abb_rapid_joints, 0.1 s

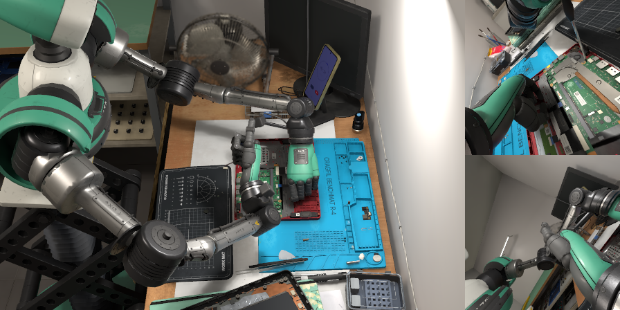R joints 71 41 -98 85 18 74 145, 385 -11 224, -76 53 37, 62 77 18, 0, tips 54 100 77, 23 46 56, 6 44 53, -12 42 48, -29 40 45. L joints 53 4 -34 57 60 -81 -68, 555 -10 10, 0 1 -100, 6 100 1, 1, tips 18 -35 106, 18 -59 108, 7 -43 74, -10 -40 65, -21 -39 59. Torso joints 226. Base. Camera 439 -1183 1246, -2 73 -68, 100 -3 -6
T_ROB_R: MoveAbsJ [70.7,41.0,-98.0,84.7,18.3,73.7,144.6], vmax, fine, tool0;
T_ROB_R: g_MoveTo 0.0;
T_ROB_R: Set_thumb [53.7,99.7,77.5];
T_ROB_R: Set_index [22.6,46.2,56.3];
T_ROB_R: Set_middle [5.6,44.4,53.2];
T_ROB_R: Set_ring [-12.0,41.9,48.0];
T_ROB_R: Set_little [-28.7,40.0,44.9];
T_ROB_L: MoveAbsJ [53.4,3.7,-34.1,57.2,59.6,-81.4,-68.4], vmax, fine, tool0;
T_ROB_L: g_MoveTo 0.7;
T_ROB_L: Set_thumb [17.9,-35.4,106.1];
T_ROB_L: Set_index [18.3,-58.7,108.1];
T_ROB_L: Set_middle [6.5,-43.5,74.2];
T_ROB_L: Set_ring [-9.7,-39.8,65.5];
T_ROB_L: Set_little [-21.2,-39.0,59.2];
Set_torso [225.8];
Set_base [0.0,0.0,0.0];

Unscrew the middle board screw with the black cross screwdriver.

T_ROB_R: MoveAbsJ [60.7,49.0,-90.1,99.3,29.6,53.3,125.6], vmax, fine, tool0;
T_ROB_R: Set_thumb [54.6,99.6,77.3];
T_ROB_R: Set_index [22.7,47.3,55.8];
T_ROB_R: Set_middle [5.6,45.6,52.7];
T_ROB_R: Set_ring [-12.0,43.0,48.3];
T_ROB_R: Set_little [-28.8,40.4,45.5];
T_ROB_L: MoveAbsJ [53.4,3.6,-34.3,56.4,59.3,-81.0,-68.7], vmax, fine, tool0;
T_ROB_L: g_MoveTo 2.6;
T_ROB_L: Set_index [17.2,-62.2,111.0];
T_ROB_L: Set_middle [6.5,-43.9,74.8];
T_ROB_L: Set_ring [-9.7,-39.8,65.6];
T_ROB_L: Set_little [-20.7,-38.4,58.6];
Set_base [-0.2,-0.1,0.0];
